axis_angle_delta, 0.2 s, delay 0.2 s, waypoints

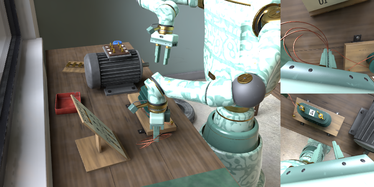R 352 -104 200, 15 14 -98, 57 -82 -3, 34. L 484 217 49, 0 3 -100, -34 -94 -2, 2. Base. Camera 789 1015 716, -25 -83 -49, -96 29 0

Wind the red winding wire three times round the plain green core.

right position: 0.0 0.0 0.0; rotation: -0.65 0.22 -0.73 0.4
left position: 2.1 -1.3 0.2; rotation: 0.04 -0.15 0.99 3.5; gripper: 0.2
base: 0.0 0.0 0.0
